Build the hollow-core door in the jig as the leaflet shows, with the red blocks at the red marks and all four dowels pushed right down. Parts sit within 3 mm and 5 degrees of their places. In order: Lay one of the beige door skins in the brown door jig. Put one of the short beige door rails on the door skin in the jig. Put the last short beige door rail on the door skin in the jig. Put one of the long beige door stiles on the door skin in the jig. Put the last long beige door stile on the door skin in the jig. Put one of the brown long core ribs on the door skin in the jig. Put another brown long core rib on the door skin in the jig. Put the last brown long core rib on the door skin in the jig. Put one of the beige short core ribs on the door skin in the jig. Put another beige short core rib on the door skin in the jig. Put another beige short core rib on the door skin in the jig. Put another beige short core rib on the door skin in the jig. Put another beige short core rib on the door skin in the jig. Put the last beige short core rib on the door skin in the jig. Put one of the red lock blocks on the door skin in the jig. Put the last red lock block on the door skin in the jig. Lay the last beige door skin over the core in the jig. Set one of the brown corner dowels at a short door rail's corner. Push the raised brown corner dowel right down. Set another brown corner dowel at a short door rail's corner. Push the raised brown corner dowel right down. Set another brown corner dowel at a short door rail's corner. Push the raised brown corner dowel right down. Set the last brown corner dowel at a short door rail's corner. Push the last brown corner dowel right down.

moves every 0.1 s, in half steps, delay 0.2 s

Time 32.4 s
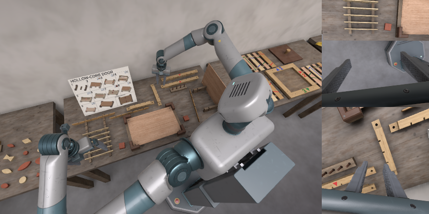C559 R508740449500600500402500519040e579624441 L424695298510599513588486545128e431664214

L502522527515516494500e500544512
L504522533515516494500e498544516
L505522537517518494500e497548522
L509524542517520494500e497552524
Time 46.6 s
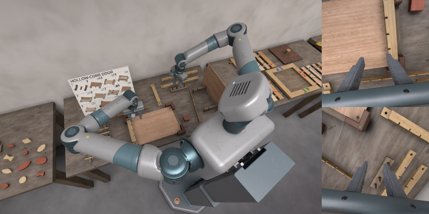C559 R545740440499600501452499588040e621633449 L467748381500600500405500467056e418663314

R644516461498600500500e644540479 L580494656
R617514467498582500500e614530477 L580496658
R580510476498556498500 L578502658
L576508657
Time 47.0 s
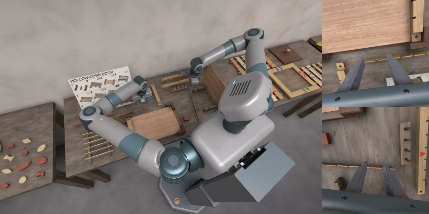C559 R569743434499600501505499600040e645639446 L479747406500600499405500467056e431664338

L574510655
L572510653e637512619
R501498496 L563516632
L549524599
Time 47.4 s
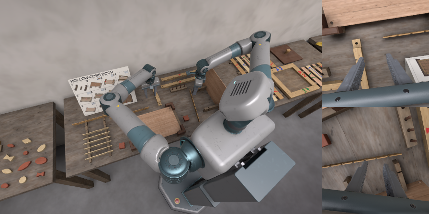C559 R574744433500600500519500598040e650640445 L492748431501600499406500467056e450666358

L530526561
hold
hold
hold
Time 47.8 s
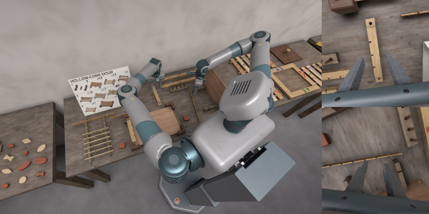C559 R574744433500600500519500598040e650640445 L499752444500600499405500467056e464669368

L498500498
hold
hold
hold
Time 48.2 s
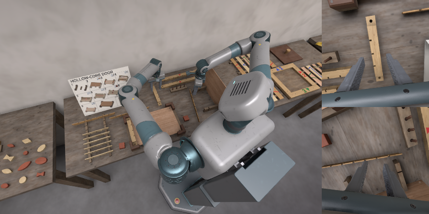C559 R574744433500600500519500598040e650640445 L498752445500600500405500467056e465669368

hold
R499498496 L497498496
hold
R499498496
hold
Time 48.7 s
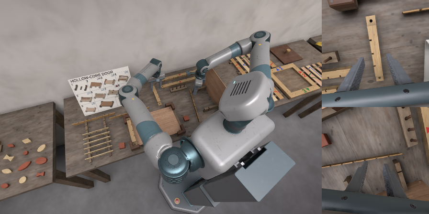C559 R574744433500600500519500598040e650640445 L498752445500600500405500467056e464669367

hold
L499530496
L499562496
L499588496
L500590498
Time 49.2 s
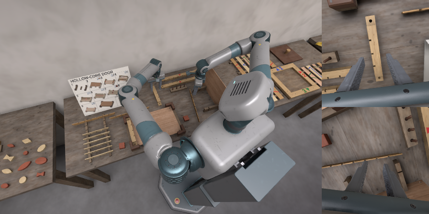C559 R574744433500600500519500598040e650640445 L498754445500600500405500467056e465671367

L500570498
L500548498
L501526496
hold
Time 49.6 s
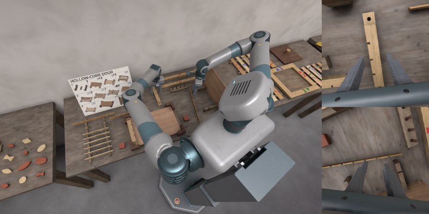C559 R574744433500600500519500598040e650640445 L498767445500600500405500467056e468678367

hold
L498500498500500500460
L498498498500500500460
L501498496500500500460
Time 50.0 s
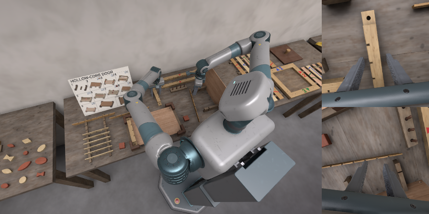C559 R574744433500600500519500598040e650640445 L498770445500600500405500467056e469680367

L501498496500500500490
L501498496500500500490
L501498496500500500490
hold
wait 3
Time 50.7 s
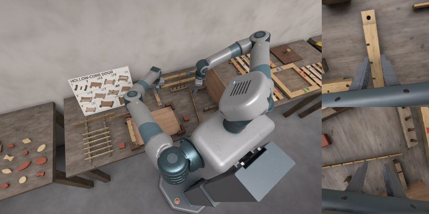C559 R574744433500600500519500598040e650640445 L498770445500600500405500467027e469680367

L498464498e495474505
L501428496
L501396492500498500500
L509388481500490500500
L517408466500460500500
L527436451500428500500
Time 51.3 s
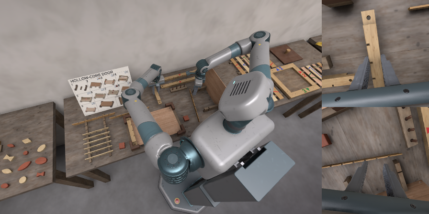C559 R574744433500600500519500598040e650641445 L498760444500600500406500467027e465672367

L537462438500402500500e468486482
L542478429500390500500e470498480
L545484423500386500500e472502480
L545488419498384498500e474508480
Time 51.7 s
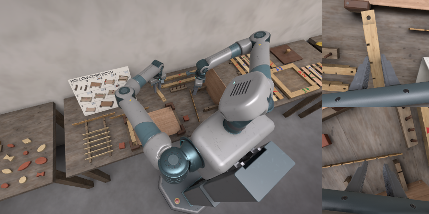C559 R574744433500600500519500598040e650641445 L502751438500600500420500440027e460669365

L545490419498384498500
L547492422498382498500
L547494422500382498500
L547496420500382500500
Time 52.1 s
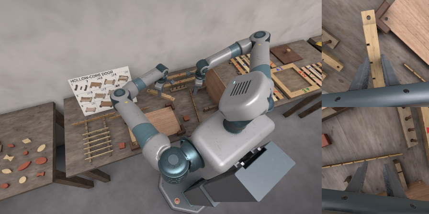C559 R574744433500600500519500598040e650640445 L509749427500600500470500405027e455669361

L547498420500384500500
L545500419498384500500e496530487
L547502422498384498500e498534488
L547502422498384498500e500536488
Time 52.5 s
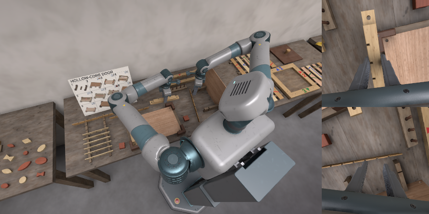C559 R574744433500600500519500598040e650640445 L517748413500600501540501408027e452674358

L547504422500382498500
L545506419500382500500
L545506419498382500500
L545506421498384500500
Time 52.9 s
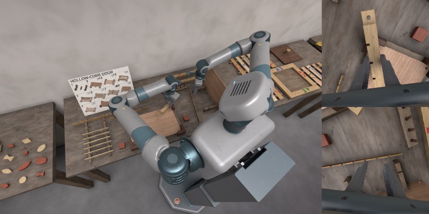C559 R574744433500600500519500598040e650641445 L523749402500600501582500443027e452679356

L542508429498392500500
L537510438500406500500
L526518455500432500500
L518524470500460500500
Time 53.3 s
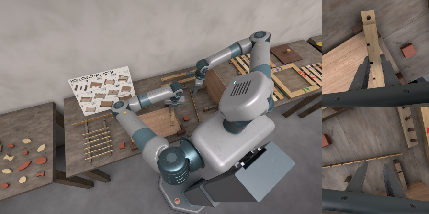C559 R574744433500600500519500598040e650640445 L530750390500600500600500503027e454688354

L508522483
hold
hold
hold
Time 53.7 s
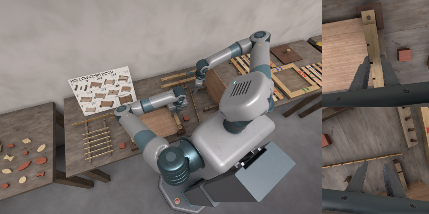C559 R574744433500600500519500598040e650640445 L534754385500600500595500532027e456695352

hold
L500502498
L501506496
L501512496
L501520496
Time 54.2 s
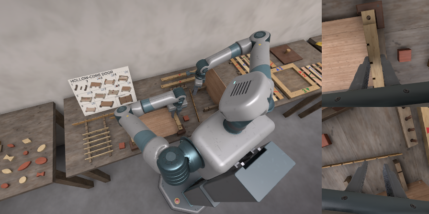C559 R574744433500600500519500598040e650640445 L534754384500600500595500532027e456695352

L498526498
L498532498
L498534498500498498500
L500534498
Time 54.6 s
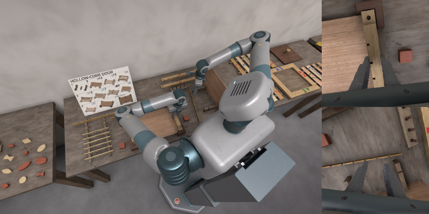C559 R574744433500600500519500598040e650640445 L534758384500600500595501532027e457697351

L500524498
L501512496
hold
hold
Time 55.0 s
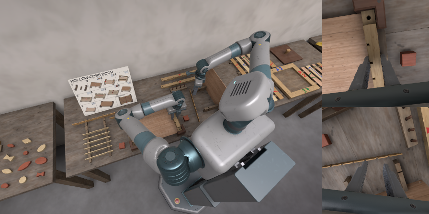C559 R574744433500600500519500598040e650640445 L534763384500600500594500533027e457700349

hold
L500500498500500500513
hold
hold
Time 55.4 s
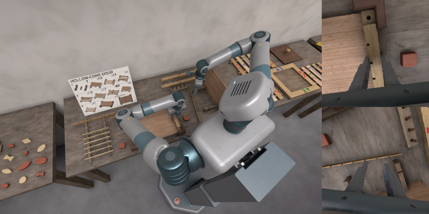C559 R574744433500600500519500598040e650640445 L534763384500600500594500533032e457700349

hold
R494498515502494500516 L499478496
R486498547502484500500 L499446496e494466517
R476498588500472500500 L476420495
R468500621500462500500 L441414492
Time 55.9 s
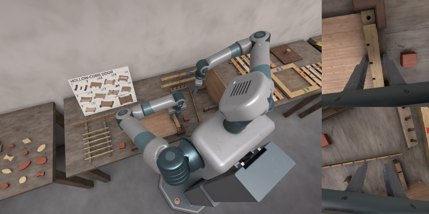C559 R574744434500600500517500598056e649640445 L534762384500600500594500533040e457699350

R463504642500456500500e456500512 L397428488
R459508652502452500500e446508515 L361450481
R457514654502452500500e437514516 L339466479
R459520652502452502500e429524517 L330478477
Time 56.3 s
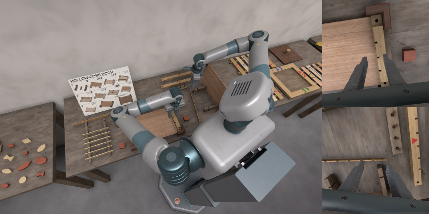C559 R569745453500600499497501600056e644640447 L524750384500600500594500533040e446690345

R466528631502458502500 L327480479
R477534596502470502500 L328482477
R486532557504482501500 L327484479
R495520526 L326486477
